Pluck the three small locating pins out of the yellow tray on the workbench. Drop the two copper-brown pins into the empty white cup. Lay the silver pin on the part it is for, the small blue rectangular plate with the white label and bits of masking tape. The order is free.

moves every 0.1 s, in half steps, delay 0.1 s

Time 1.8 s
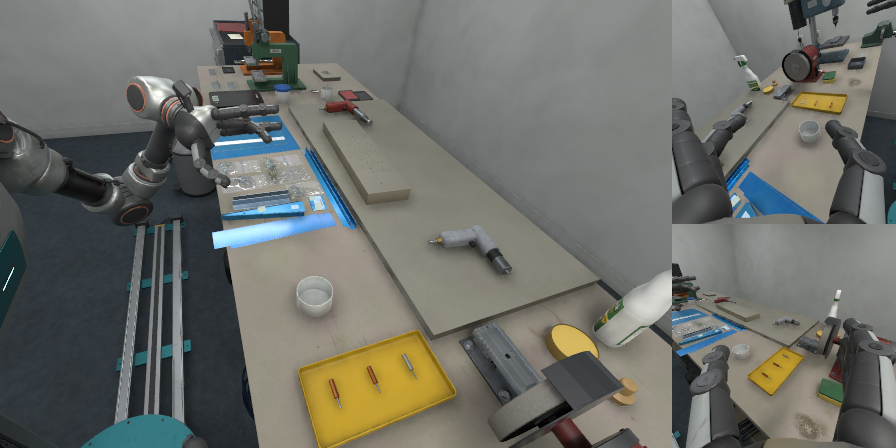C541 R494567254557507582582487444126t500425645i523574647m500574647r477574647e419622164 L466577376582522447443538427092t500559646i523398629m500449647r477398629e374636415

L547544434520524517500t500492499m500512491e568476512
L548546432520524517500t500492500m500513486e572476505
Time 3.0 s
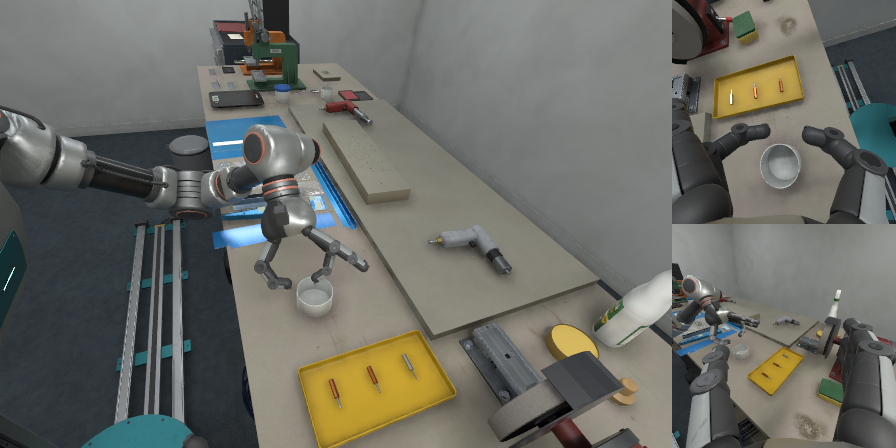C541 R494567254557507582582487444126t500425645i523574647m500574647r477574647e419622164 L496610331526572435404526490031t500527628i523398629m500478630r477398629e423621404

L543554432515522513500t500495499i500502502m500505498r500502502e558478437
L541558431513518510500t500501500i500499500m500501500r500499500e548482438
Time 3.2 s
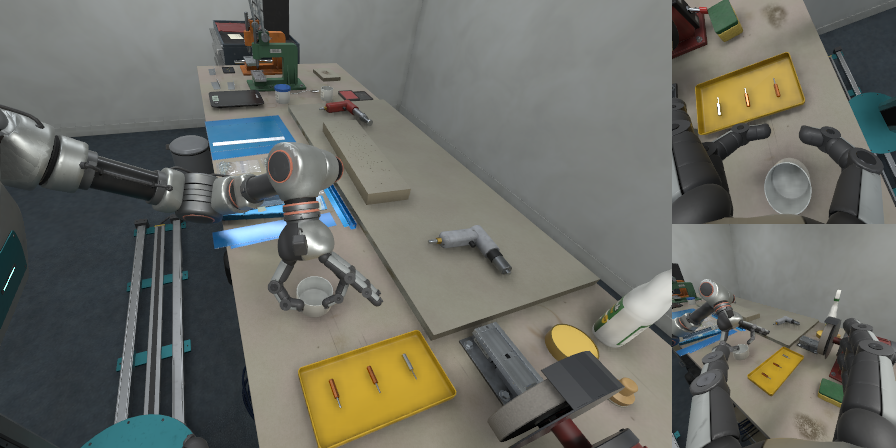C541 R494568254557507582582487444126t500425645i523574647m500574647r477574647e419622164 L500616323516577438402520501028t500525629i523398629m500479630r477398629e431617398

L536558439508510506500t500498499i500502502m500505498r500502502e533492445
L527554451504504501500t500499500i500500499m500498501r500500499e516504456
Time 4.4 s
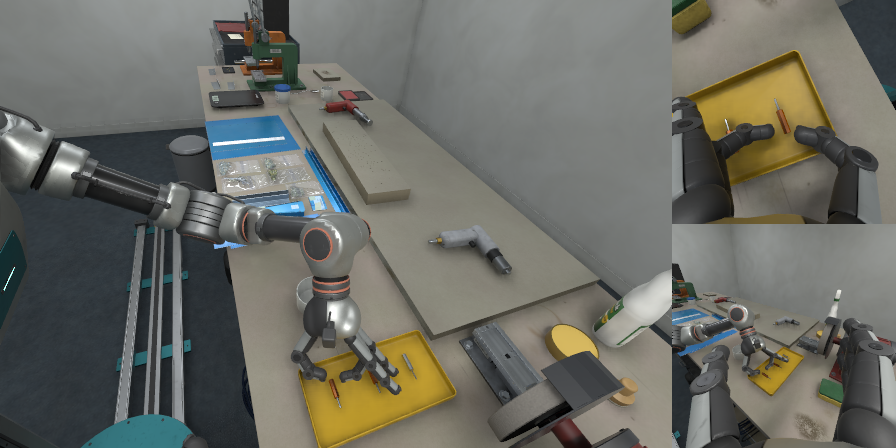C541 R494567254557507582582487444126t500425645i523574647m500574647r477574647e419622164 L509636305508583444401515508018t500519628i523402633m500483630r477402633e439617381

L501512496t500497500m500505500
L500508500t500497500m500505500
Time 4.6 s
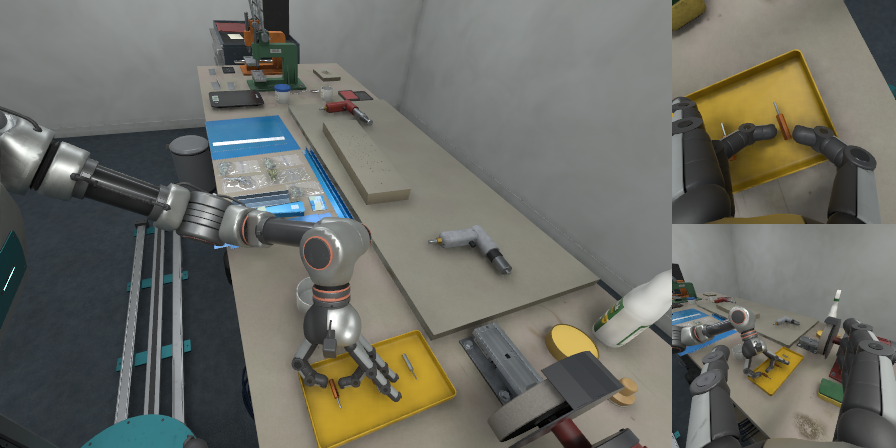C541 R494568254557507582582487444126t500425645i523574647m500574647r477574647e419622164 L509638304509584446401515508014t500518629i523402633m500486630r477402633e440617380

Lt500496500m500505500
L500502500t500496500m500505500
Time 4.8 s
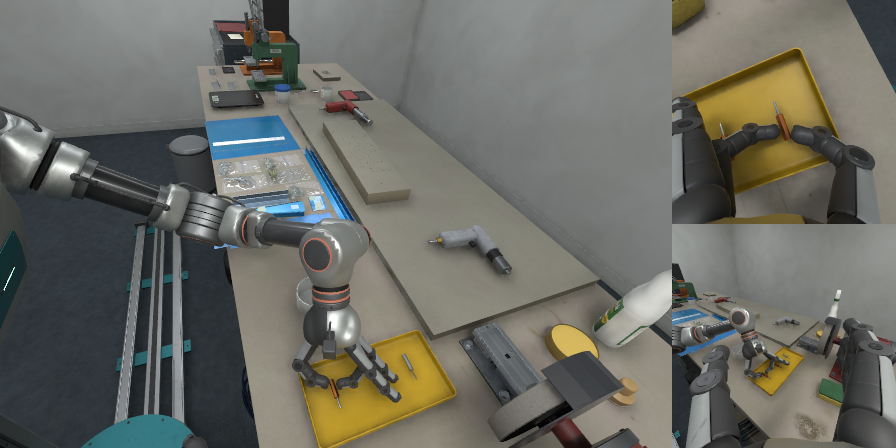C541 R494567254557507582582487444126t500425645i523574647m500574647r477574647e419622164 L509638304509584446401515508010t500516629i523402633m500489630r477402633e439617380

Lt500496500m500505500
Lt500501500m500501500
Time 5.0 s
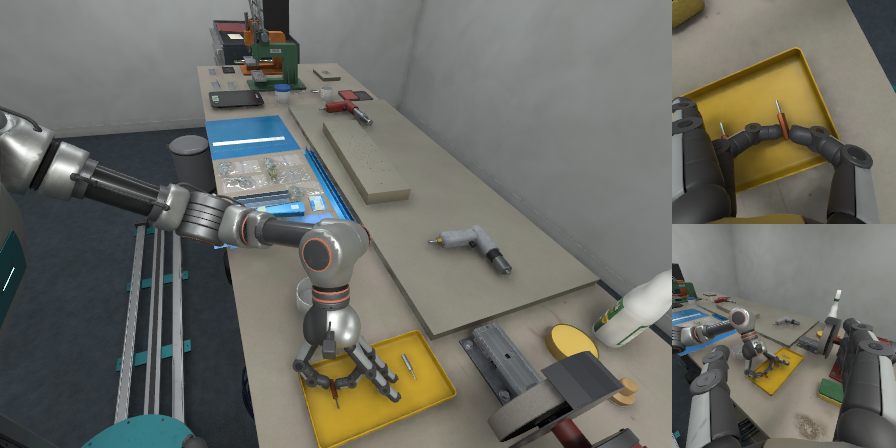C541 R494567254557507582582487444126t500425645i523574647m500574647r477574647e419622164 L509638304509584446401515508005t500514629i523402633m500491631r477402633e439617380

Lt500500499i500497497m500502498r500497497
Li500499499m500502498r500499499
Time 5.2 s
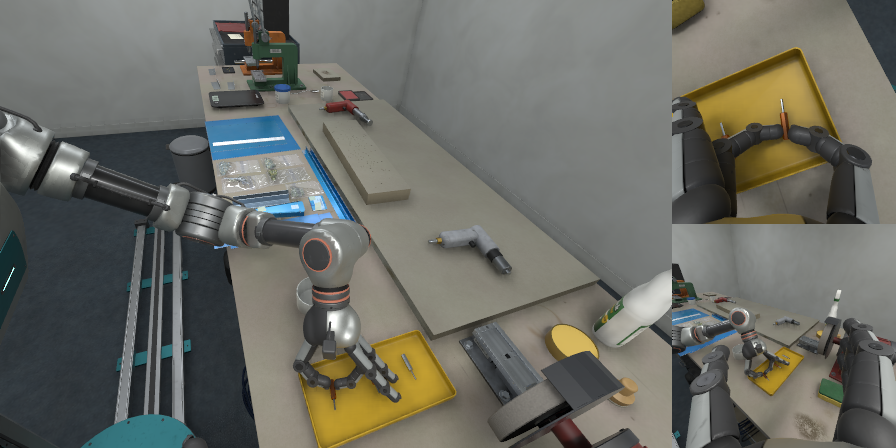C541 R494567254557507582582487444126t500425645i523574647m500574647r477574647e419622164 L509638304509584446401515508004t500514629i523402633m500492631r477402633e439617380

Lt500498500i500501500m500503499r500501500
Lt500498500
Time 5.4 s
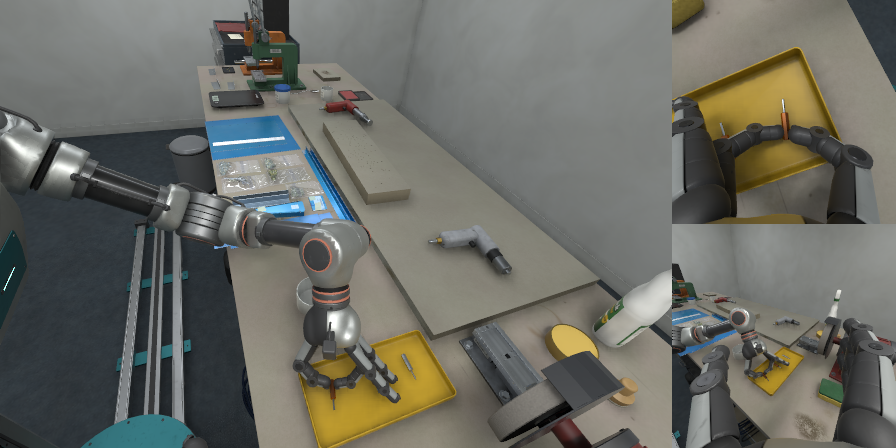C541 R494568254557507582582487444126t500425645i523574647m500574647r477574647e419622164 L509638304509584446401515508004t500514628i523403634m500492630r477403634e439617380

L500498500i500499499r500499499
L499482504
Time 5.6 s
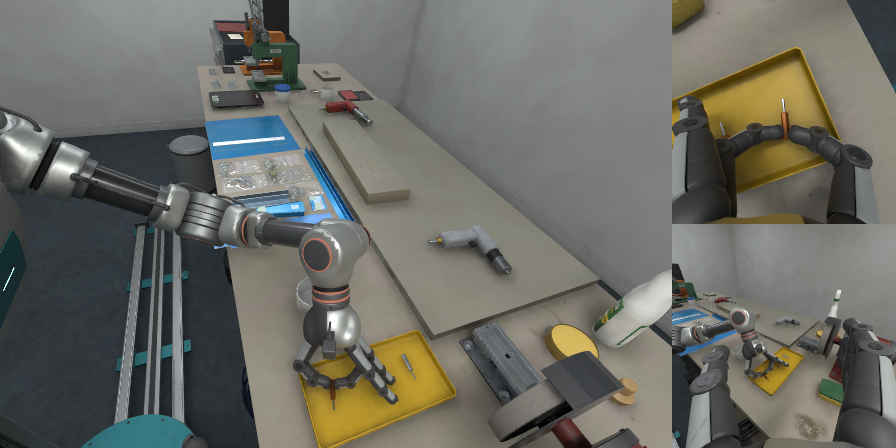C541 R494567254557507582582487444126t500425645i523574647m500574647r477574647e419622164 L509638304509584446401515508003t500514629i523407637m500492630r477407637e439617380

L497464511500498500500t500498499i500497498m500503498r500497498
L491450534500492500500e497492523
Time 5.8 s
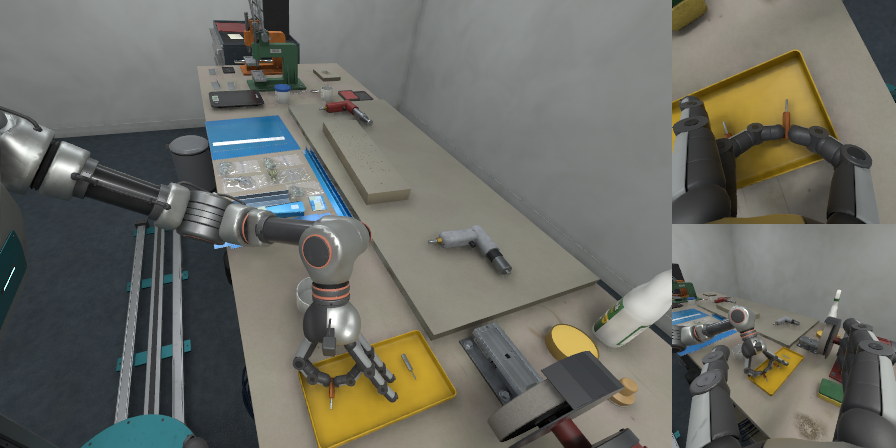C541 R494568254557507582582487444126t500425645i523574647m500574647r477574647e419622164 L509636305509584446401515508003t500513629i523407637m500493631r477407637e440617381

L487444558497486500500
L481452578496482499500
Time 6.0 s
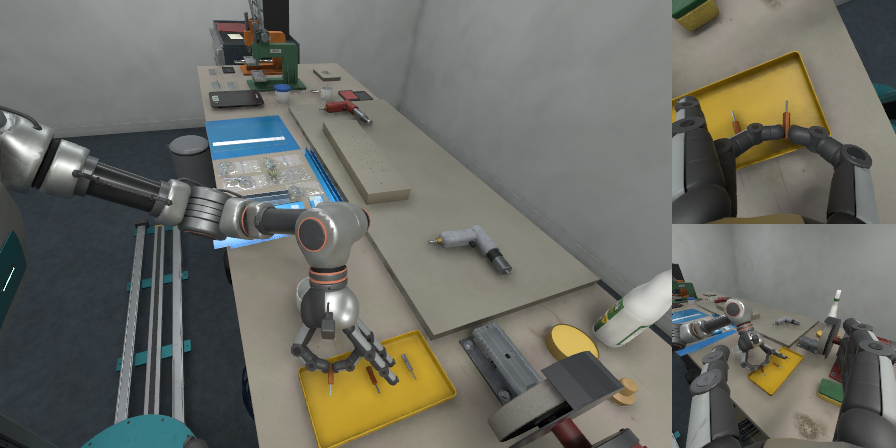C541 R494568254557507582582487444126t500425645i523574647m500574647r477574647e419622164 L508630310511583446401515503003t500513629i523405636m500493630r477405636e439616383

L478466592496480499500
L477478599496478499500e453516566
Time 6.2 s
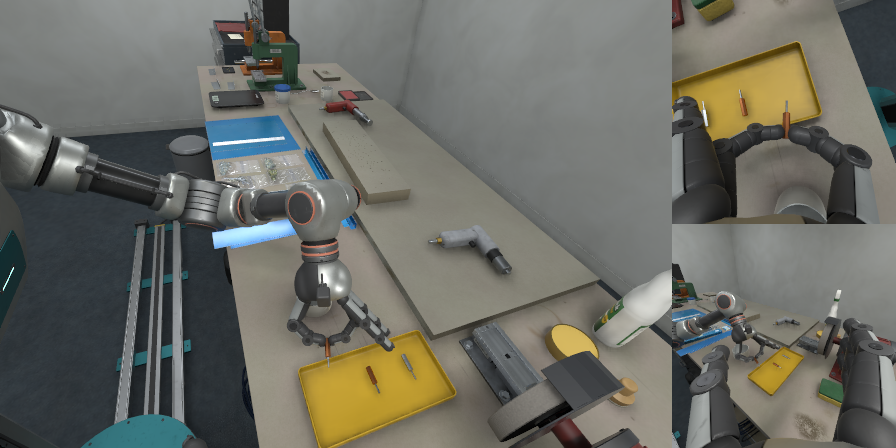C541 R494568254557507582582487444126t500425645i523574647m500574647r477574647e419622164 L506625319516583446401516496003t500513629i523404635m500493630r477404635e437616390

L477490602494478500500e446520562
L478500595494478500500e443518559
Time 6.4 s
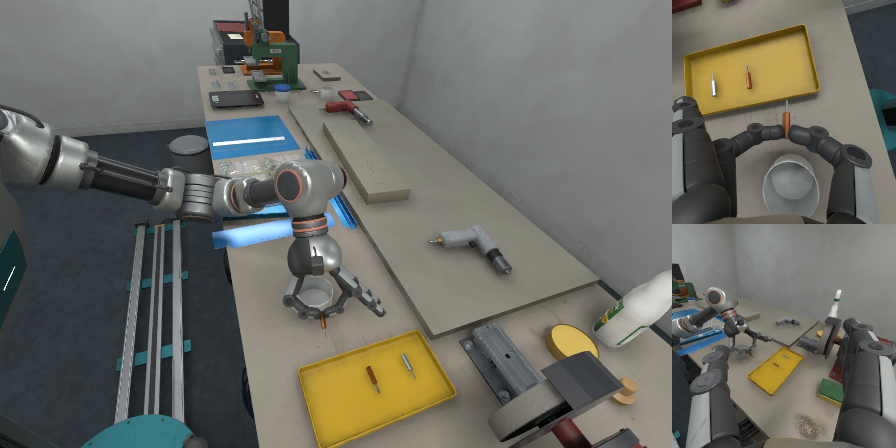C541 R494568254557507582582487445126t500425645i523574647m500574647r477574647e419622164 L503623330521581446402517487003t500513629i523404635m500493630r477404635e431617397

L481508583496478499500e440518551
L485518562496478499500
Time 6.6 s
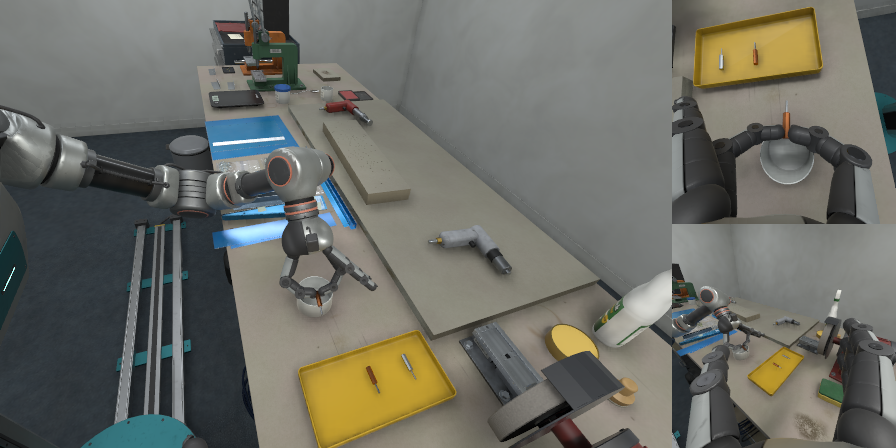C541 R494567254557507582582487445126t500425645i523574647m500574647r477574647e419622164 L501623341526580446404517478003t500513629i523404635m500493630r477404635e425620404

L490522541497482500500
L494514520499490501500
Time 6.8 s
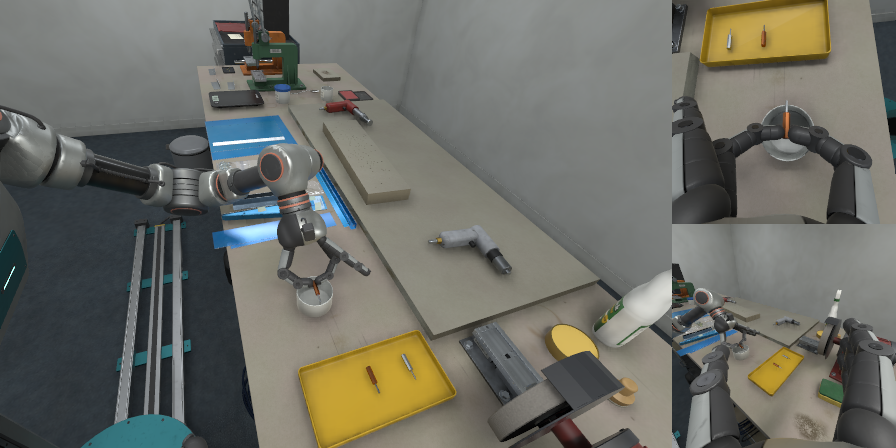C541 R494567254557507582582487445126t500425645i523574647m500574647r477574647e419622164 L499625347531579447406517470003t500513629i523404635m500493630r477404635e419622408

L499506504
hold
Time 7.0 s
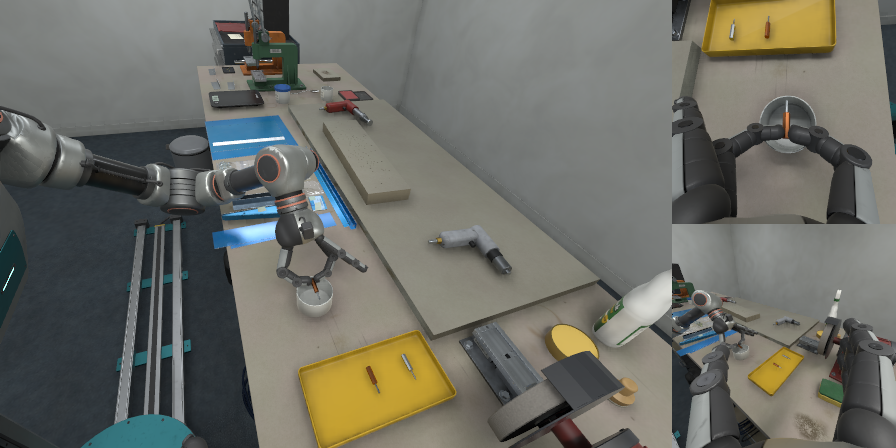C541 R494567254557507582582487444126t500425645i523574647m500574647r477574647e419622164 L499626348532579448407516467003t500513629i523404635m500493630r477404635e416623410

hold
L500502500m500502499
Lt500499500m500501500
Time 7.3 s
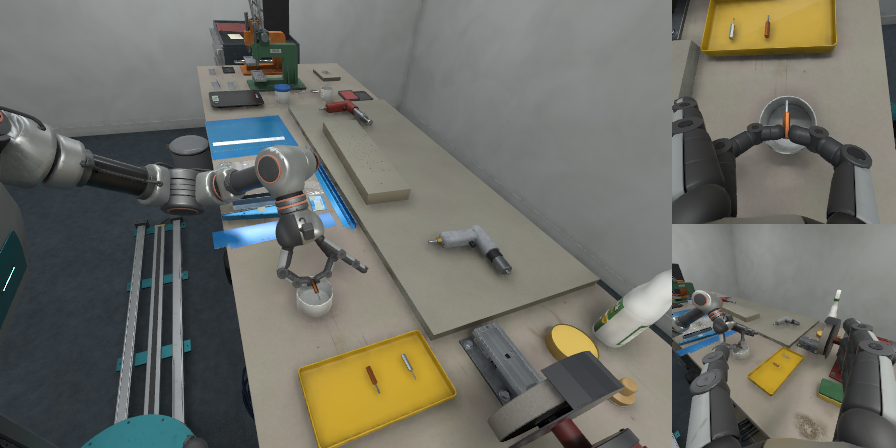C541 R494568254557507582582487444126t500425645i523574647m500574647r477574647e419622164 L499627348532579448407516467003t500513629i523404635m500493630r477404635e416623410

L501504499t500501500m500499500
Lt500502500m500498500
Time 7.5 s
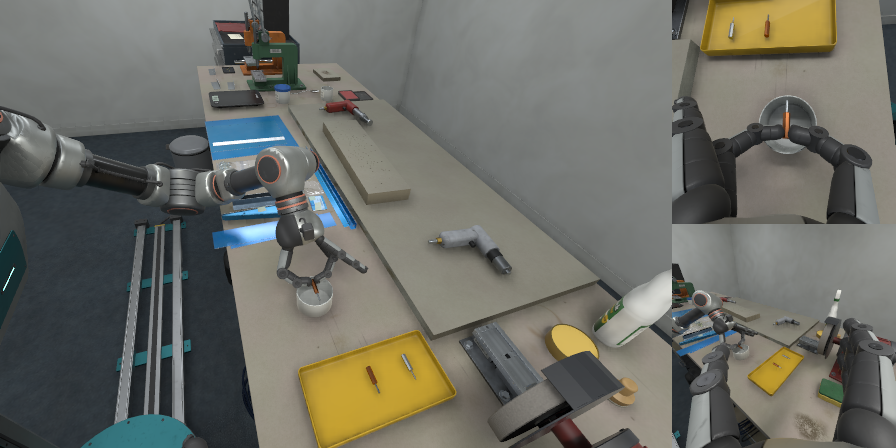C541 R494567254557507582582487444126t500425645i523574647m500574647r477574647e419622164 L499627348532579448407516467003t500513629i523404635m500493631r477404635e416623410

L499500499t500503500m500497500
L500496497t500507500i500497497m500491500r500497497
